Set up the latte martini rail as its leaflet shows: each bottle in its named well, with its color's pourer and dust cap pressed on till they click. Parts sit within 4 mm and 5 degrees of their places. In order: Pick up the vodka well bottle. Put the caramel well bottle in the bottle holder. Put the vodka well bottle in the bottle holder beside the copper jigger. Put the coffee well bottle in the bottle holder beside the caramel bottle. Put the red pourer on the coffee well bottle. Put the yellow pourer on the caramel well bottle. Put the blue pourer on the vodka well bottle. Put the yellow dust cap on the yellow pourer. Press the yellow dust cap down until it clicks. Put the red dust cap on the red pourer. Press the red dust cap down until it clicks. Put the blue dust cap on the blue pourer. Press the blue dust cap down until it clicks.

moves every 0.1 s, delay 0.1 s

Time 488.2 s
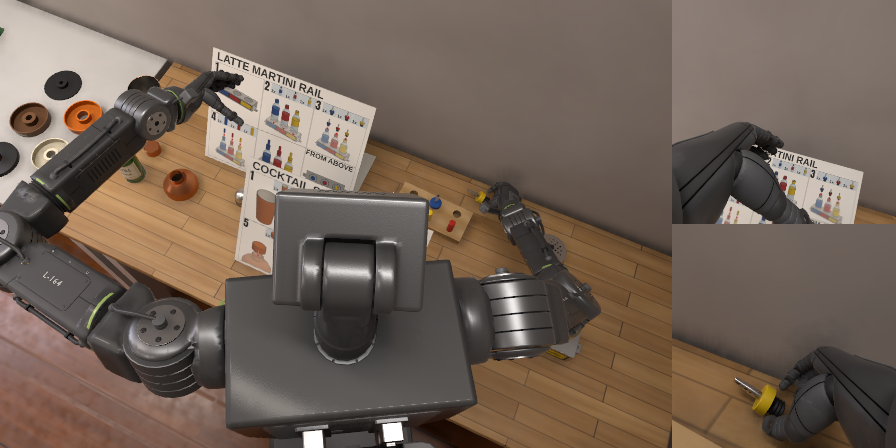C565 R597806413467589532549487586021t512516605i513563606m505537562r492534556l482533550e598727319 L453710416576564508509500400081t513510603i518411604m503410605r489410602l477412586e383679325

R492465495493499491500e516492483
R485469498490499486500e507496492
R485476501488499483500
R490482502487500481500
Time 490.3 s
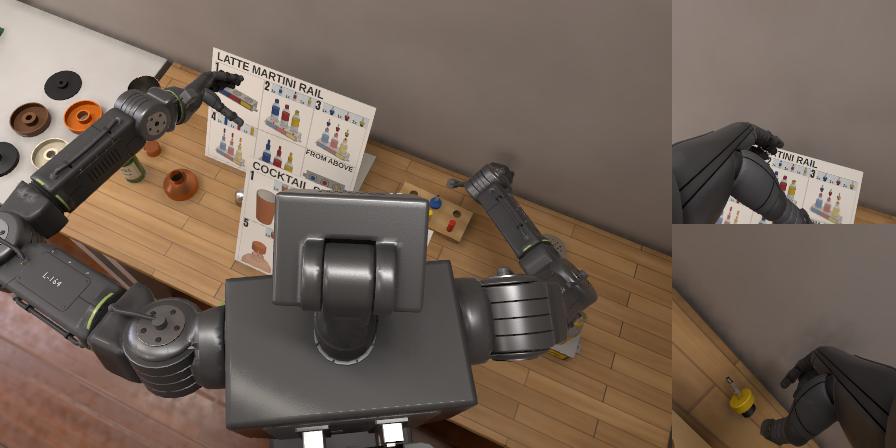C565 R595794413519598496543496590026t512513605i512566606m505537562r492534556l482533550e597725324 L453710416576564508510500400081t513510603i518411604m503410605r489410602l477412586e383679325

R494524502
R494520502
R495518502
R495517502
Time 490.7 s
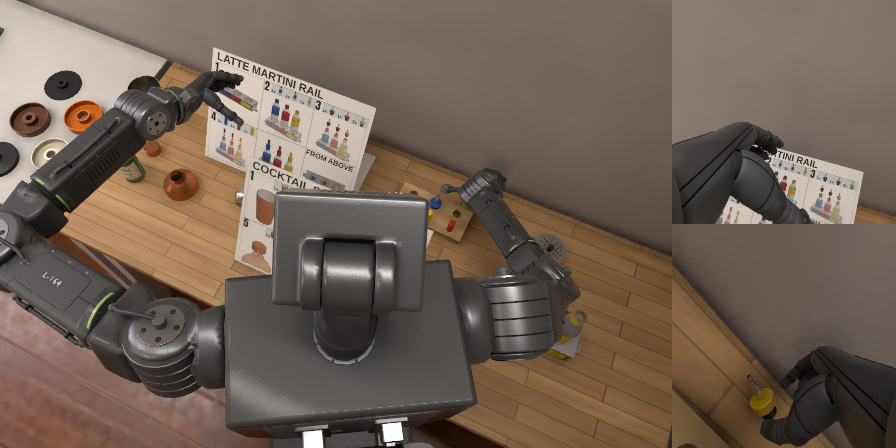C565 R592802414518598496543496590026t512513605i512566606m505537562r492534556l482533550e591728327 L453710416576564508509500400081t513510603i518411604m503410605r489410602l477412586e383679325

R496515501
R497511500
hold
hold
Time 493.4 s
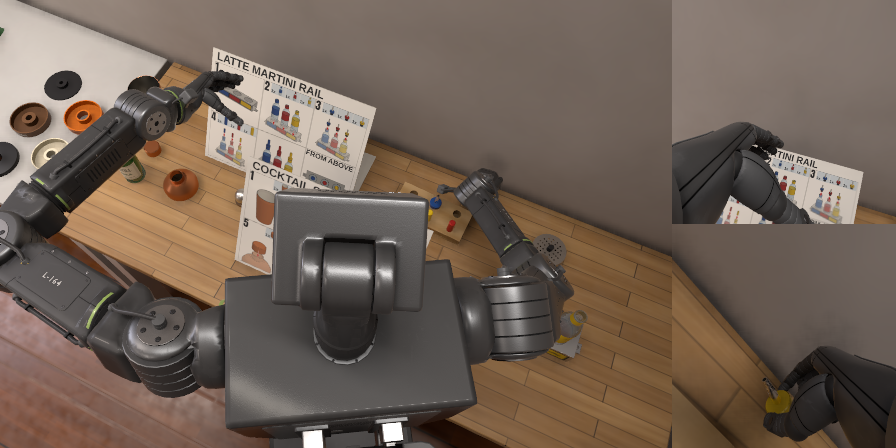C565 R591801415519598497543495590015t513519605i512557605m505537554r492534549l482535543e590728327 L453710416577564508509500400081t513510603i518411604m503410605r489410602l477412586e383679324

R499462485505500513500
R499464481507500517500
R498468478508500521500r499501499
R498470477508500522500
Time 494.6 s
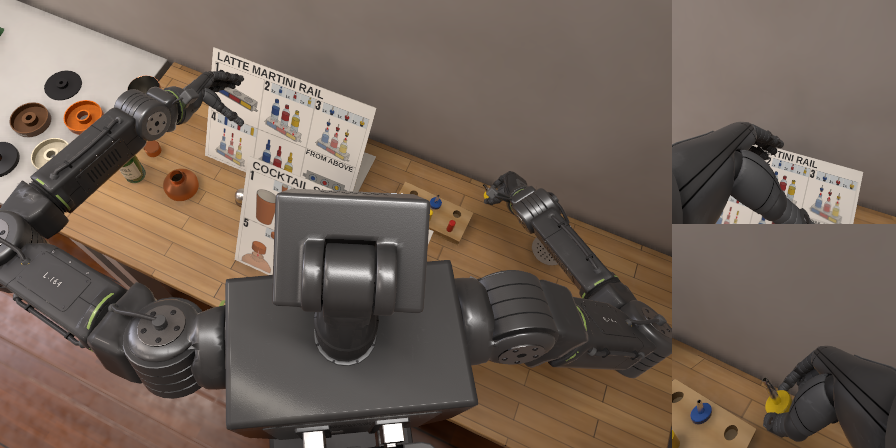C565 R588772398461590518545501590015t513519605i512557605m505538552r491536547l482535543e617711300 L453710416577564508509500400081t513510603i518411604m503410605r489410602l477412586e383679325

R497473477509500523500e519464481
R497473477509500523500e516465483
R497473477509500523500
R497473476509500523500
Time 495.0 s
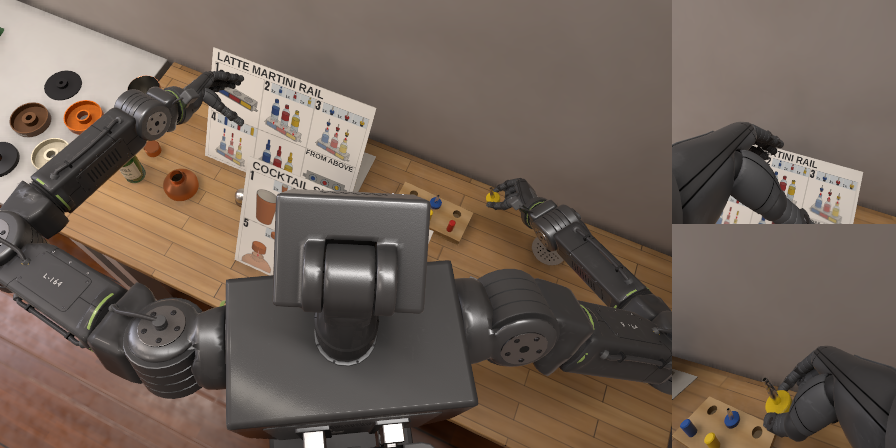C565 R587763391440576526544504590015t513519605i512557605m505538552r491536547l482535543e624700293 L453710416576564508509500400081t513510603i518411604m503410605r489410602l477412586e383679325

R496474477509500522500
R496477480508500520500
R497483485506500515500
R498489491504500510500
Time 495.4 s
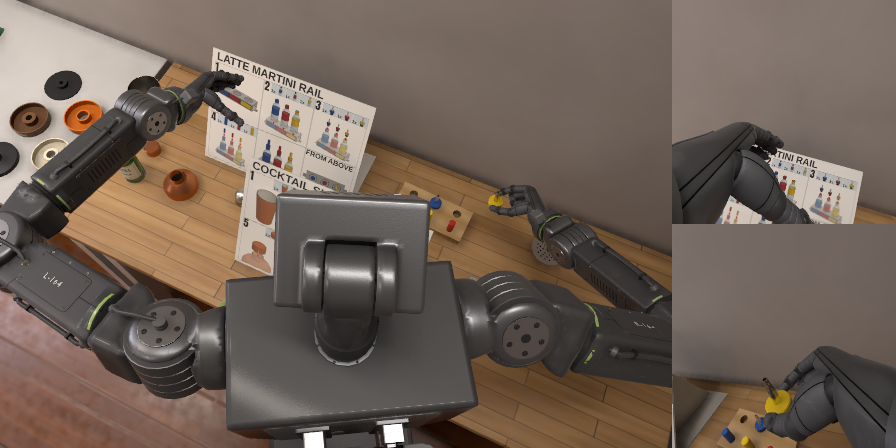C565 R585755385425558532543506590015t513519605i512557605m505538552r491536547l482535543e627689289 L453710416576564508509500400081t513510603i518411604m503410605r489410602l477412586e383679325

hold
hold
hold
hold
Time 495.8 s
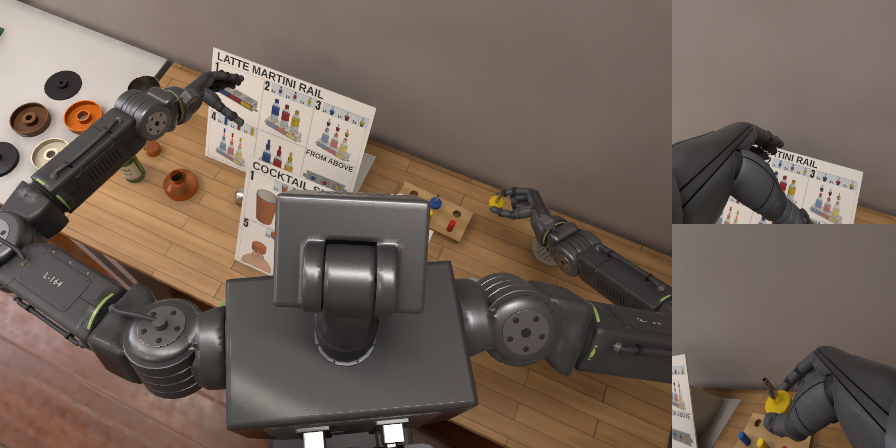C565 R585752383420550534542507590015t513519605i512557605m505538552r491536547l482535543e628686290 L453710416576564508509500400081t513510603i518411604m503410605r489410602l477412586e383679325

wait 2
Re499503499
Re498506495
Re496510492
Re496510491
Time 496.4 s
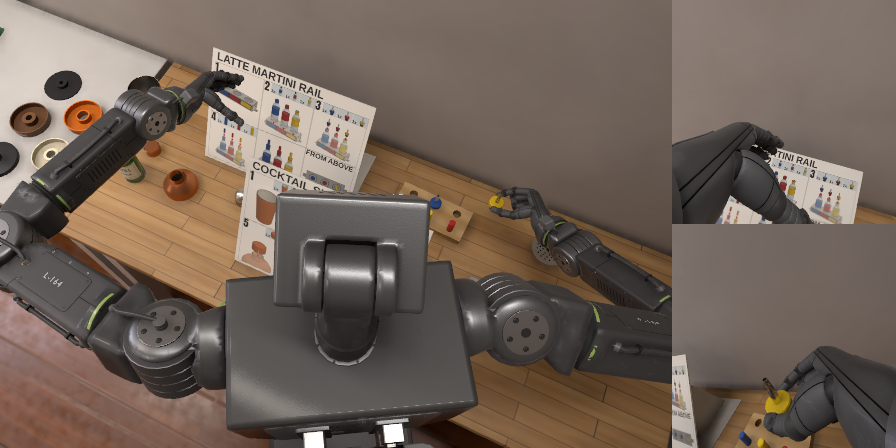C565 R585752383420550534542507590015t513519605i512557605m505538552r491536547l482535543e628686289 L453710416576564508509500400081t513510603i518411604m503410605r489410602l477412586e383679325

Re495512491
Re496510492
Re496509493
Re496509494
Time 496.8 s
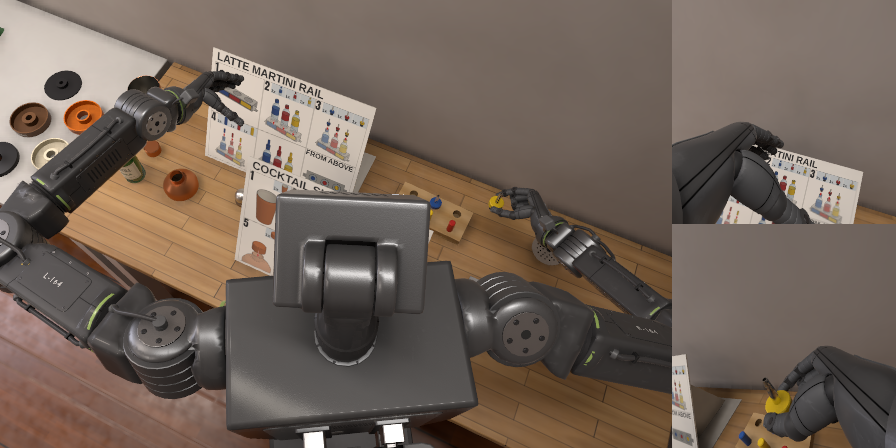C565 R585752383420550534542507590015t513519605i512557605m505538552r491536547l482535543e627690286 L453710416576564508509500400081t513510603i518411604m503410605r489410602l477412586e383679325

Re496508494
Re495510494
Re495509494
Re495510493
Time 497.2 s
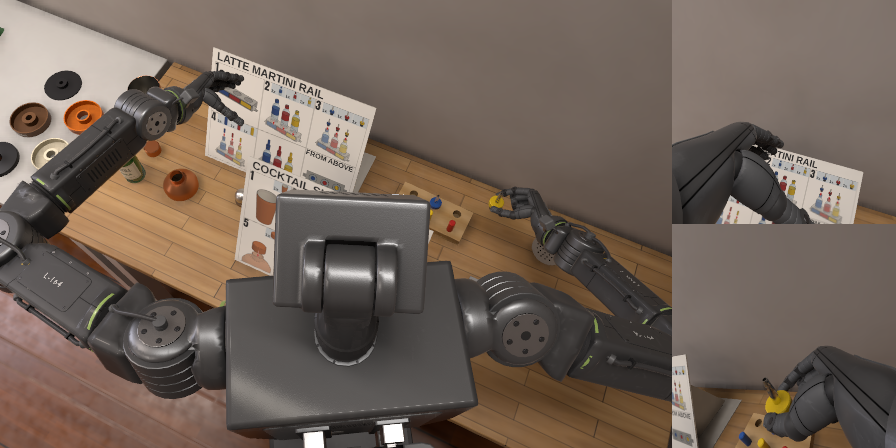C565 R585752383420550534542507590015t513519605i512557605m505538552r491536547l482535543e626692284 L453710416576564508509500400081t513510603i518411604m503410605r489410602l477412586e383679325

Re494511493
hold
Re496508496
hold
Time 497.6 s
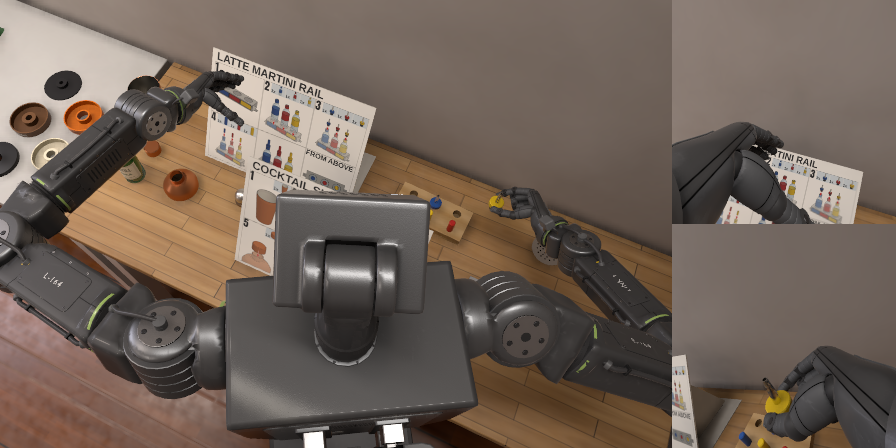C565 R585752383420550534542507590015t513519605i512557605m505538552r491536547l482535543e624696282 L453710416576564508509500400081t513510603i518411604m503410605r489410602l477412586e383679325

hold
hold
hold
hold
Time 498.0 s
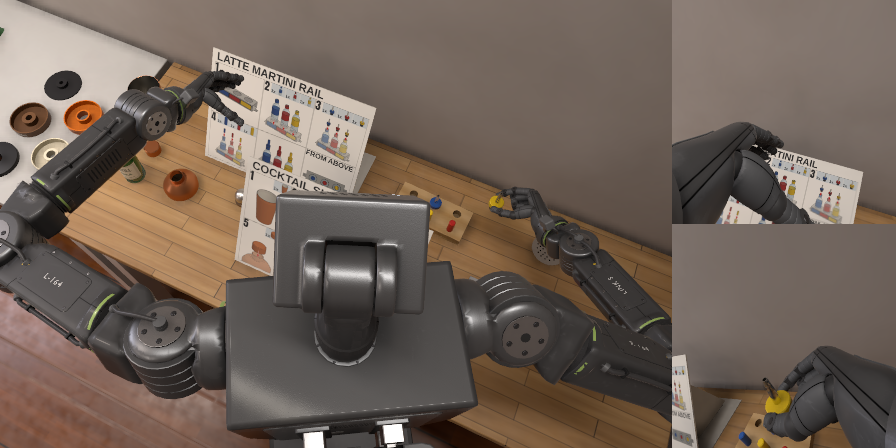C565 R585752383420550534542507590015t513519605i512557605m505538552r491536547l482535543e623697281 L453710416576564508509500400081t513510603i518411604m503410605r489410602l477412586e383679325

hold
B494496493
B483488480
Rt500512497i502489498 B469479465
B458472453
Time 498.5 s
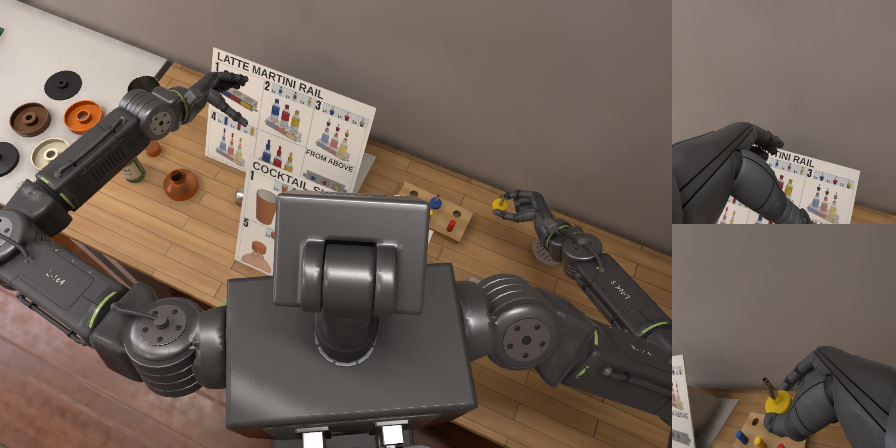C565 R588752379421550535544507589015t513519605i512557605m505538552r491536547l482535543e626697276 L457711416577564505507500400081t513510603i518411604m503410605r489410602l477412586e386679325

B452468445
R504500495 B450467443
B453470447
B461475456
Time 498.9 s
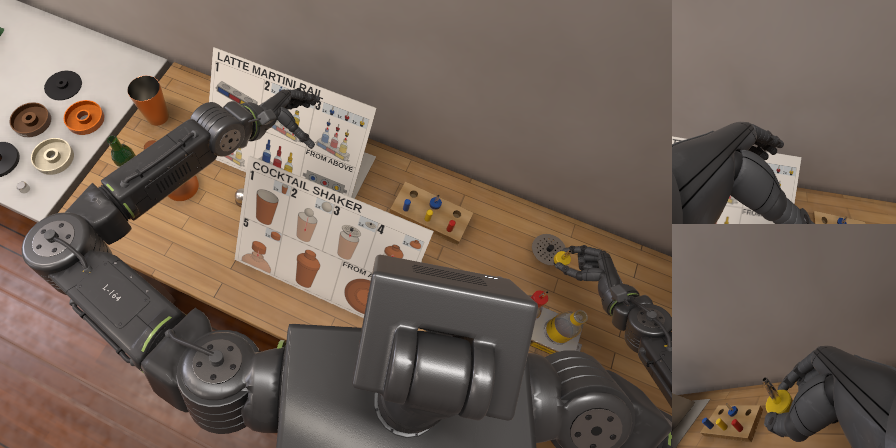C565 R618752346427549547557507582015t512520604i513558606m505538552r491536547l482535543e637697240 L493709401576564495492501400081t513510603i518411604m503410605r489410602l477412586e408679323

B473482468
B487491484
hold
hold
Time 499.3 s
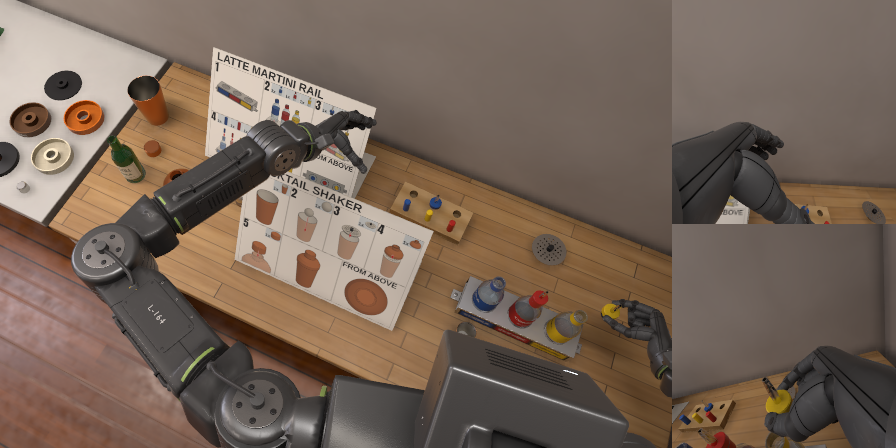C565 R632752323431549554564506576015t512520604i513558606m505538552r491536547l482535543e643697216 L514709389576564488483501401081t513510603i518411604m503410605r489410602l477412586e422680321

hold
hold
hold
hold
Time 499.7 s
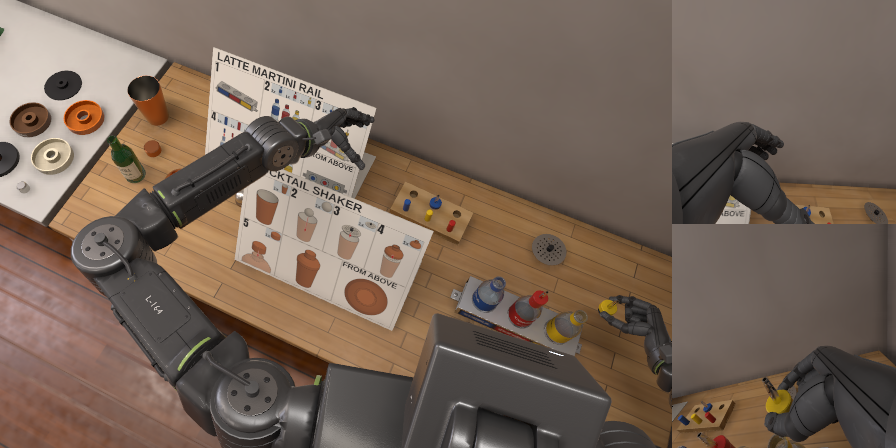C565 R632752326432550553564507576015t512520604i513558606m505538552r491536547l482535543e642697217 L513710392576564487483500401081t513510603i518411604m503410605r489410602l477412586e422679322

hold
hold
Rt502511498i501488497
hold
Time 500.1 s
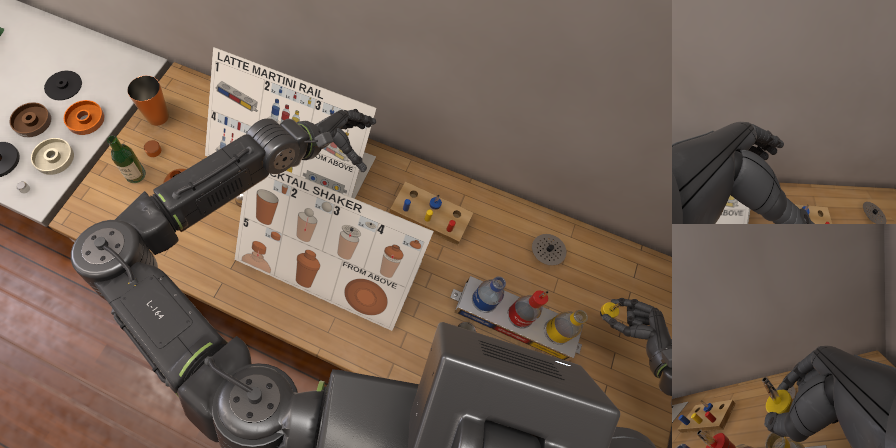C565 R632752324431550553564507576015t512520604i513558606m505538552r491536547l482535543e642697217 L513710391576564487483501401081t513510603i518411604m503410605r489410602l477412586e422679322

hold
hold
R494503499501500500500
R488508500
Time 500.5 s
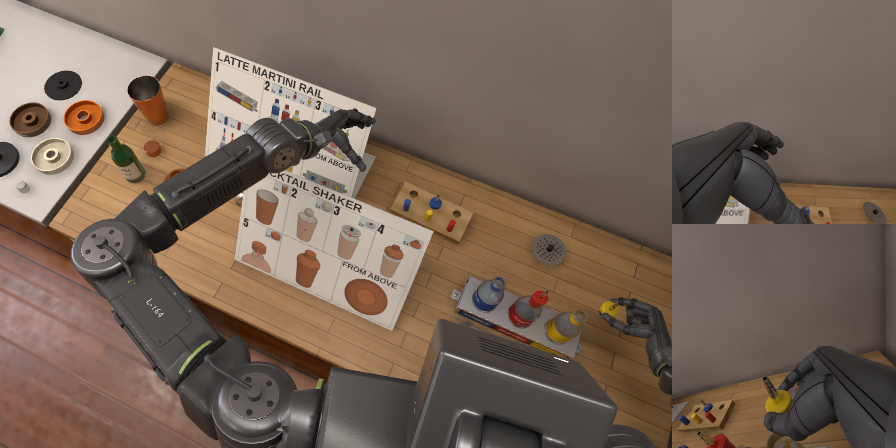C565 R632752325432550553564507576015t513520605i512557606m505538552r491536547l482535543e642697217 L513710391576564487483500401081t513510603i518411604m503410605r489410602l477412586e422679321

R484511500502500500500
R483511499e495511501
R488508499
hold
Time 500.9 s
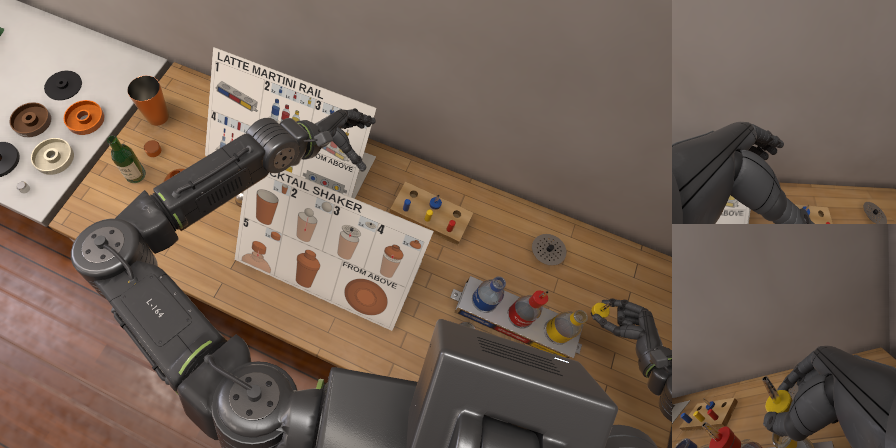C565 R628755325432549554564506576015t513520605i512557606m505538552r491536547l482535543e640700216 L513710391576564487483500401081t513510603i518411604m503410605r489410602l477412586e422679322

R497502498
hold
hold
hold
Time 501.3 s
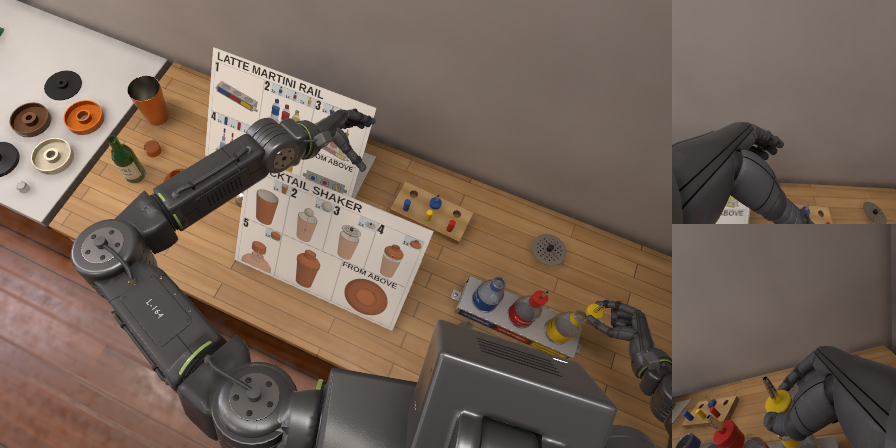C565 R626756325431549554564505576015t513520605i512558606m505538552r491536547l482535543e640701216 L513710391576564487483500401081t513510603i518411604m503410605r489410602l477412586e422680321

R496504501501500499500
R493509502502499498500
R493512502
R495513501
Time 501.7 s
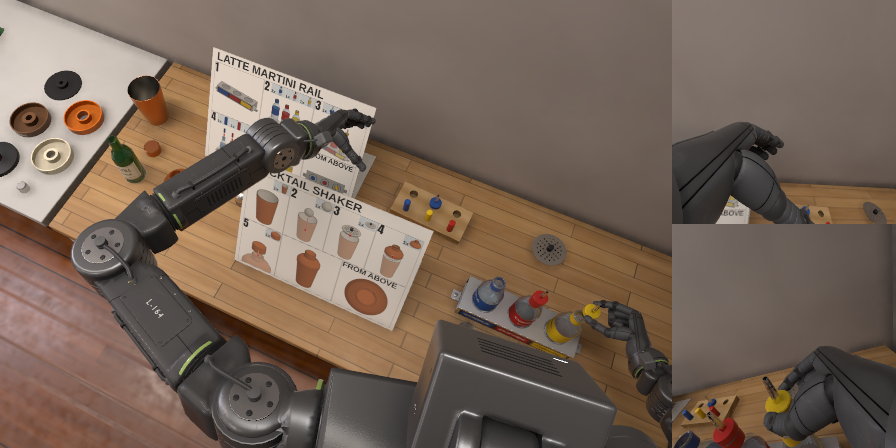C565 R625758325432549554564504577015t513520605i512557606m505538552r491536547l482535543e639703217 L513710391576564487483500401081t513510603i518411604m503410605r489410602l477412586e422680322

R497512500e496508504
R498511500
R499508500
hold
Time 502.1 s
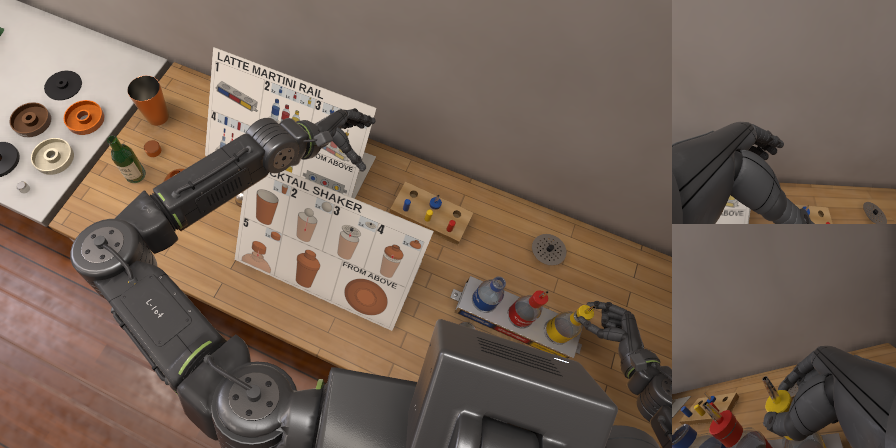C565 R624762326432549554564503577015t513520605i512557606m505538552r491536547l482535543e637706217 L513710391576564487483500401081t513510603i518411604m503410605r489410602l477412586e422679321

hold
hold
hold
R499504499t500518495i503482494m500500501
R499508499t502526490i505473489
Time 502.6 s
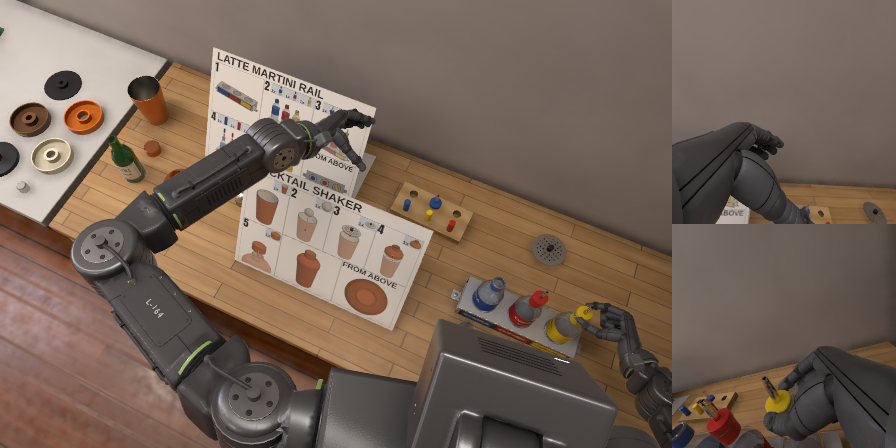C565 R624762326432549554564503577015t513520605i512557606m505538552r491536547l482535543e637707218 L513710391576564487483500401081t513510603i518411604m503410605r489410602l477412586e422679321

R499510498t502527490
R500510498t503528489i505473489
R500509499t502527490
R500509499
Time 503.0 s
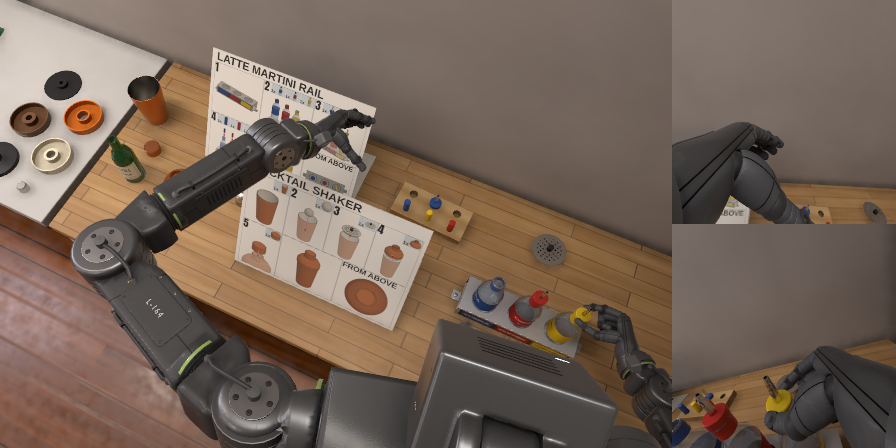C565 R624765326432549555564503577013t513521604i512557606m505538553r491536547l482535543e635709218 L513710391576564487483500401081t513510603i518411604m503410605r489410602l477412586e422679321

R500508499
hold
hold
hold
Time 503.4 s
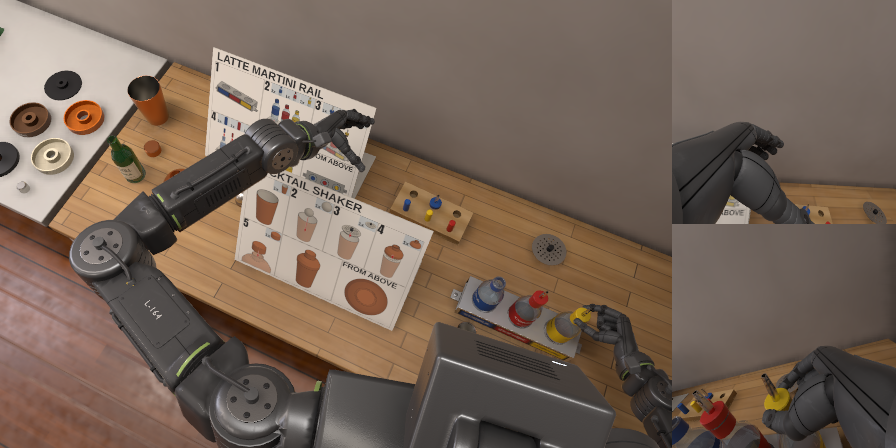C565 R624766326432548555564502577013t515521604i513557606m505538553r491536547l482535543e635711219 L513710391576564487483501401081t513510603i518411604m503410605r489410602l477412586e422679322

R499502499
R499497499
R499494499
R499491499
